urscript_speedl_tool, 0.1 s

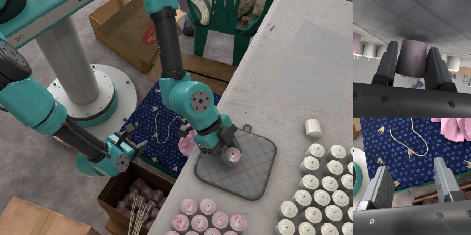R -155 972 465, 52 57 63, 78 0 -63, 57. L 121 771 323, 52 73 -45, 62 4 78, 38. Camera 1556, -2 87 49, 100 2 0

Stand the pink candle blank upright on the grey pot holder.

speedl(in_tool([0.000, 0.000, 0.000, 0.00, 0.00, 0.00]), a=5) # right
rq_move(100) # right
speedl(in_tool([0.020, -0.001, 0.019, 0.00, 0.00, 0.00]), a=5) # left
rq_move(165) # left
